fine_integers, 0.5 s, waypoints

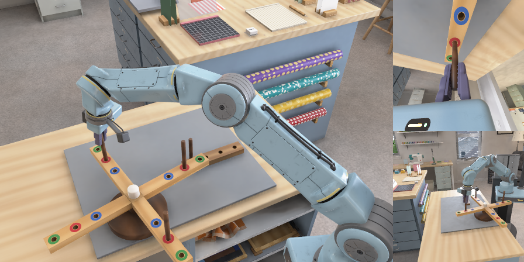R 667 -358 177, 17 -9 -98, 52 86 1, 10. Base. Camera 458 428 882, -6 -75 -66, -100 9 -1
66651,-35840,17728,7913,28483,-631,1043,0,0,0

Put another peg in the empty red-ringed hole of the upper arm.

66659,-35833,16836,7872,28619,-617,2258,-3,-3,-4
